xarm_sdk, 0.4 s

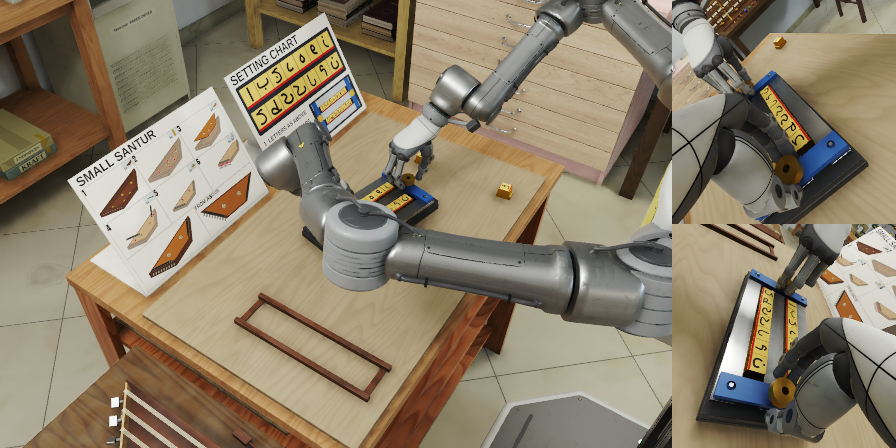R 624 -97 894, -1 -1 -100, 51 86 -1, 35, tips 14 25 134, 26 76 135, 7 76 135, -11 44 71. L 676 131 897, 0 1 -100, 33 94 1, 34, tips 14 -25 134, 25 -76 135, 7 -76 135, -11 -44 71. Base. Camera 116 920 1843, 41 -59 -70, -82 -57 0
right.set_servo_cartesian([624.4, -96.7, 893.6, -179.4, -0.3, 149.1])
right.set_gripper_position(285)
right.move_thumb(14.4, 24.9, 133.8)
right.move_index(25.8, 75.6, 135.5)
right.move_middle(6.9, 76.2, 135.2)
right.move_ring(-10.7, 43.6, 70.8)
left.set_servo_cartesian([676.4, 130.7, 896.7, 179.7, -0.4, 160.5])
left.set_gripper_position(282)
left.move_thumb(14.4, -25.2, 133.9)
left.move_index(25.3, -75.9, 135.4)
left.move_middle(6.6, -75.8, 135.3)
left.move_ring(-10.6, -43.6, 70.7)
base.move(0.0, 0.0, 0.0)

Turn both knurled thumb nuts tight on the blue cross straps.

right.set_servo_cartesian([628.4, -96.4, 896.0, -179.9, 0.2, 169.6])
right.set_gripper_position(281)
right.move_thumb(14.8, 24.3, 133.8)
right.move_middle(6.9, 75.7, 135.2)
right.move_ring(-10.7, 44.0, 70.5)
left.set_servo_cartesian([676.0, 131.0, 897.4, 180.3, -0.2, 179.8])
left.set_gripper_position(283)
left.move_thumb(14.9, -25.1, 134.0)
left.move_middle(6.6, -75.9, 135.3)
left.move_ring(-10.6, -43.6, 71.2)
